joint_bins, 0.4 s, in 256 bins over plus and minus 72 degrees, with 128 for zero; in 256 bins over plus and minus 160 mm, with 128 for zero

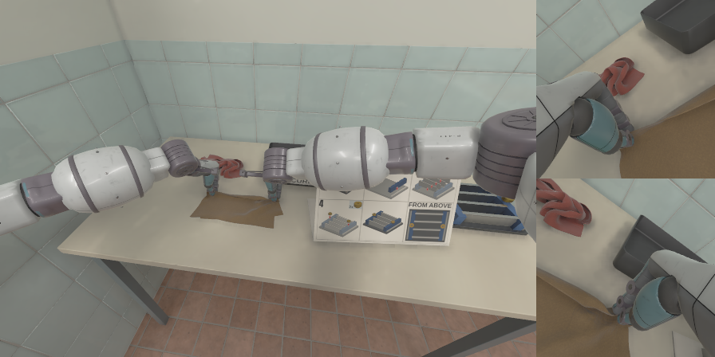R joints 115 22 -111 97 48 -66 93, 779 41 29, 0 0 -100, 100 -5 0, 0, tips 20 48 154, 35 56 153, 6 62 154. L joints 90 56 -78 101 47 -58 52, 789 280 27, -1 0 -100, -100 4 1, 0, tips 20 -47 154, 27 -64 155, 6 -62 155. Torso joints 461. Base. Head 6 40. Camera 210 8 589, 76 7 -64, 10 -100 0

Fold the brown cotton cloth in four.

129 128 130 123 133 135 115 0 128 128 128 128 128 128 128 128 128 129 126 129 127 125 122 135 0 128 128 128 128 128 128 128 128 128 128 128 128 128 128 128
